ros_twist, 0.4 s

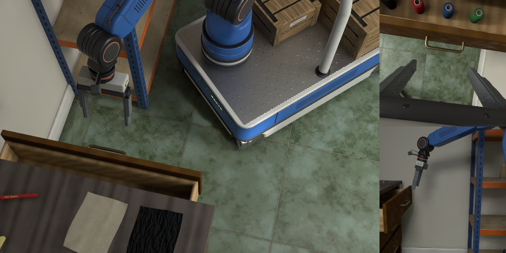R 881 198 776, 19 19 -96, 71 -70 0, 112. Camera 1031 947 2209, -21 -37 -90, -85 53 -2

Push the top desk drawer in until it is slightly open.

twist: {linear: {x: -0.015, y: -0.017, z: 0.036}, angular: {x: -0.01, y: 0.01, z: 0.00}}
gripper: {position: 0.128}
